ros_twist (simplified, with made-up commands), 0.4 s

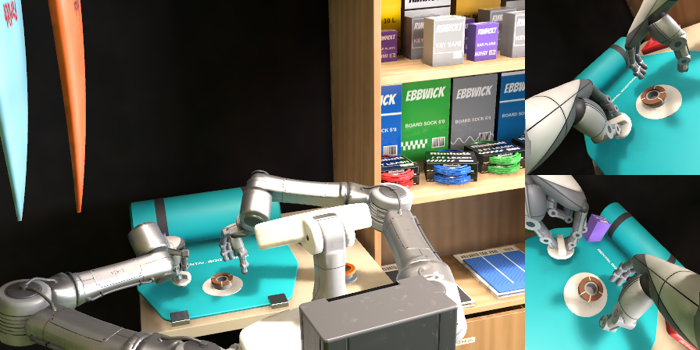R 684 14 70, 5 1 -100, 98 20 5, 72, tips 11 7 134, 25 95 135, 6 95 135, -11 96 131. L 695 165 71, 22 -11 -97, -87 44 -24, 9, tips 16 -36 134, 26 -60 136, 7 -63 135, -11 -47 60. Base. Camera -758 349 863, 90 -27 -34, -31 -95 -7

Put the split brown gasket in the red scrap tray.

right_twist: {linear: {x: 0.028, y: 0.081, z: -0.076}, angular: {x: -0.04, y: 0.11, z: 0.02}}
right_gripper: {position: 0.072}
right_thumb: {thumb_x: 0.000, thumb_y: 0.000, thumb_z: 0.000}
right_index: {index_x: 0.000, index_y: 0.000, index_z: 0.000}
right_middle: {middle_x: 0.000, middle_y: 0.000, middle_z: 0.000}
right_ring: {ring_x: 0.000, ring_y: 0.000, ring_z: 0.000}
left_twist: {linear: {x: 0.000, y: 0.028, z: -0.012}, angular: {x: -0.02, y: -0.08, z: -0.18}}
left_gripper: {position: 0.000}
left_thumb: {thumb_x: 0.000, thumb_y: 0.000, thumb_z: 0.000}
left_index: {index_x: 0.000, index_y: 0.000, index_z: 0.000}
left_middle: {middle_x: 0.000, middle_y: 0.000, middle_z: 0.000}
left_ring: {ring_x: 0.000, ring_y: 0.000, ring_z: 0.000}
cmd_vel: {linear: {x: 0.000, y: 0.000}, angular: {z: 0.000}}
